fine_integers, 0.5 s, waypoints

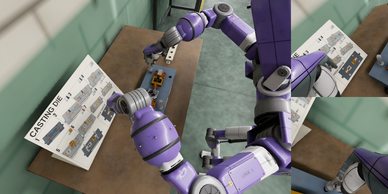R 610 -175 114, 0 0 -100, 98 -18 0, 3, tips 15 34 124, 16 59 125, 7 45 64, -10 42 56. L 612 202 193, 0 1 -100, -91 41 0, 71, tips 15 12 123, 15 -105 124, 6 -44 74, -10 -40 66. Base. Camera 409 494 792, 19 -54 -82, -95 -31 -2
60995,-17454,11358,-24135,-20065,-52,314,1519,3405,12392,1562,5938,12543,668,4501,6352,-991,4218,5630,61194,20192,19276,-17021,26381,78,7141,1494,1193,12299,1478,-10535,12376,633,-4360,7426,-988,-4033,6600,0,0,0

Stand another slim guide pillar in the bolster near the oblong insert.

60982,-17432,9738,-24139,-20065,-56,0,1703,4859,11907,1797,4526,12053,665,4498,6336,-989,4221,5622,61159,20200,19334,-17018,26379,70,7161,1498,1212,12293,1484,-10555,12370,645,-4312,7400,-989,-4056,6634,9,-9,0
